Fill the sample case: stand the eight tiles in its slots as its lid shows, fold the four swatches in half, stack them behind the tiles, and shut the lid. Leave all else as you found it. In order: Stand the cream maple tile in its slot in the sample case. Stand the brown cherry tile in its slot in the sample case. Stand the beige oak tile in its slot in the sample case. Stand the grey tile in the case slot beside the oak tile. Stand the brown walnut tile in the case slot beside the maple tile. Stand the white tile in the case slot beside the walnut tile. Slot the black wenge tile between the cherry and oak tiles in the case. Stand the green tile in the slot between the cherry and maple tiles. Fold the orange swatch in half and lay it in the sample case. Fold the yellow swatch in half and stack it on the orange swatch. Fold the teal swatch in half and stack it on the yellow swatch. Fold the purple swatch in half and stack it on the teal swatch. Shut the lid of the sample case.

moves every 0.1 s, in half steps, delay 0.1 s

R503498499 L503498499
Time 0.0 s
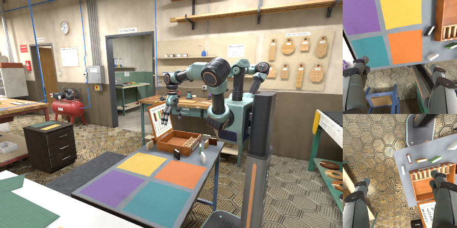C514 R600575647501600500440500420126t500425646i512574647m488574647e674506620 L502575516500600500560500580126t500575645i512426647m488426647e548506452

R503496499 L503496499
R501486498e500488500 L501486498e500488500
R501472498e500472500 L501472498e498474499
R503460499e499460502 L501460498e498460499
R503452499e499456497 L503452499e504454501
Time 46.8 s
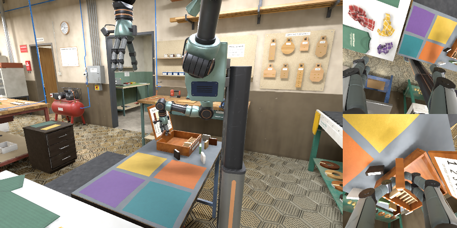C514 R493621588513598518457489590010t500486645i512514647m488513647e565571572 L462500422500600500519500598126t500575645i512426647m488426647e531431384

R559504538496534492500
R561504540496534492500
R557504539496534492500
R559504540496536492500
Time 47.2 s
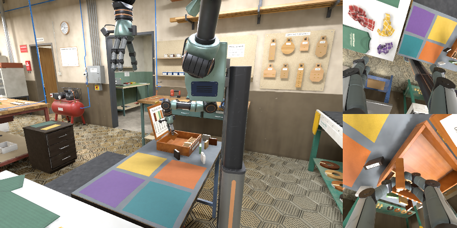C514 R505623595521597511479493598010t500486645i512514647m488513647e573561589 L462500422500600500519500598126t500575645i512426647m488426647e531431384

R559504540496536492500
R559504540496534492500
R554504540497532491500
R550506541495532488500
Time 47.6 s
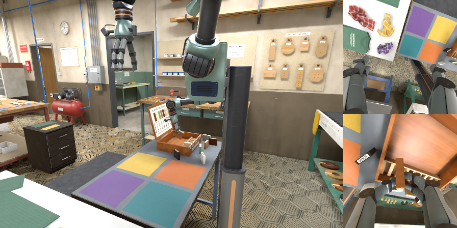C514 R517624603528596503504496600010t500486645i512514647m488513647e577547604 L462500422500600500519500598126t500575645i512426647m488426647e531431384

R543510543495530488500
R536512545494524486500
R530514550493522483500
R526516550492520481500
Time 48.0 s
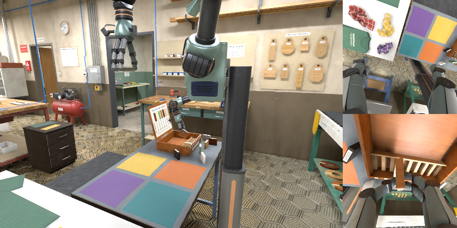C514 R525626612537593492523499597010t500486645i512514647m488513647e576541610 L462500422500600500519500598126t500575645i512426647m488426647e531431384

R525518548493518481500
R523518545493516481500
R523520541492514479500
R523524534490512478500
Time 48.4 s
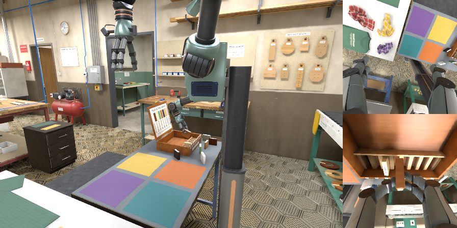C514 R530630622548586482536500593010t500486645i512514647m488513647e569548607 L462500422500600500519500598126t500575645i512426647m488426647e532431384

R520530523491508476500
R517534514491504474500
R514538502490500474500
R512538495488496473500
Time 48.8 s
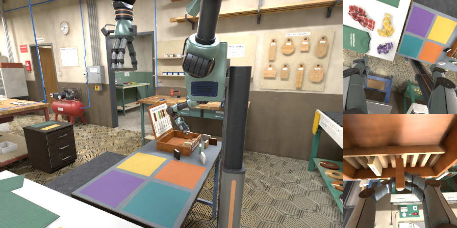C514 R534637627560575472541500591010t500486645i512514647m488513647e554557601 L462500422500600500519500598126t500575645i512426647m488426647e532431384

R506526494492494481500
R501508496t500515494
hold
hold
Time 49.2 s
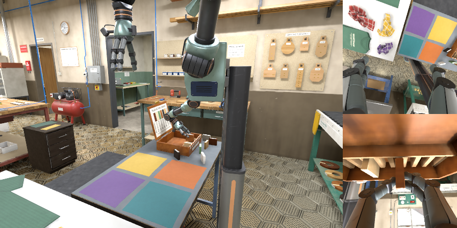C514 R535641626569566470539501592010t500486645i512514647m488513647e544559598 L461500422500600500519500598126t500575645i512426647m488426647e532431384

hold
hold
hold
R499500497
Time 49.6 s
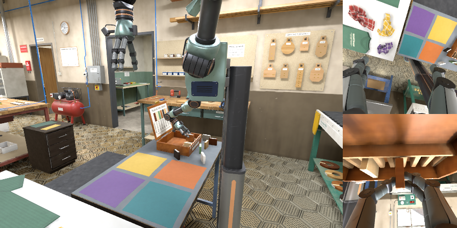C514 R536641626569566470539500592010t500486646i512514647m488513647e544559598 L462500422500600500519500598126t500575645i512426647m488426647e532431384

hold
hold
hold
R508498494
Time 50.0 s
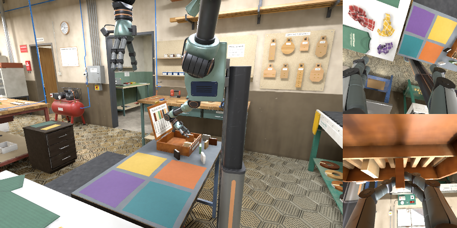C514 R535641626569566470539500592010t500486646i512514647m488513647e544560597 L462500422500600500519500598126t500575645i512426647m488426647e532431384

R511498491
R512498489
R511498491
R511498491
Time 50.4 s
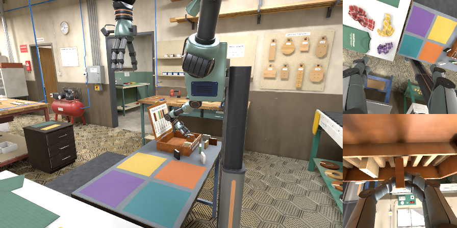C514 R537641624569566471539500592010t500486646i512514647m488513647e548560597 L462500422500600500519500598126t500575645i512426647m488426647e532431384

R511498493
R508498494
hold
hold
